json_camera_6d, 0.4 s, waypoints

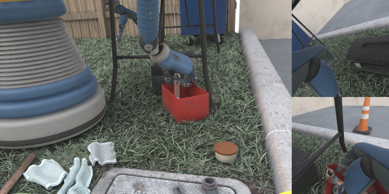R 155 -79 1333, 0 60 80, 100 4 -3, 45, tips 26 39 198, 42 110 200, 11 110 200, -18 65 107. L -93 -399 1770, 8 93 36, -87 24 -43, 154, tips 26 17 196, 37 -167 198, 7 -168 200, -22 -169 194. Camera 561, -8 -93 -35
{"right": {"position": [0.155, -0.079, 1.333], "rotation": [0.047, -0.799, 0.599, 0.999, 0.035, -0.031], "gripper": 0.045, "thumb": [0.026, 0.039, 0.198], "index": [0.042, 0.110, 0.200], "middle": [0.011, 0.110, 0.200], "ring": [-0.018, 0.065, 0.107]}, "left": {"position": [-0.093, -0.399, 1.770], "rotation": [0.485, 0.275, -0.830, -0.871, 0.239, -0.430], "gripper": 0.154, "thumb": [0.026, 0.017, 0.196], "index": [0.037, -0.167, 0.198], "middle": [0.007, -0.168, 0.200], "ring": [-0.022, -0.169, 0.194]}}

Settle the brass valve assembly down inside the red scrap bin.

{"right": {"position": [0.155, -0.061, 1.357], "rotation": [0.046, -0.791, 0.610, 0.999, 0.041, -0.022], "gripper": 0.045, "thumb": [0.026, 0.039, 0.198], "index": [0.042, 0.111, 0.200], "middle": [0.011, 0.110, 0.200], "ring": [-0.018, 0.065, 0.107]}, "left": {"position": [-0.093, -0.399, 1.770], "rotation": [0.486, 0.276, -0.830, -0.871, 0.238, -0.430], "gripper": 0.154, "thumb": [0.026, 0.017, 0.196], "index": [0.037, -0.167, 0.199], "middle": [0.007, -0.168, 0.200], "ring": [-0.022, -0.169, 0.194]}}
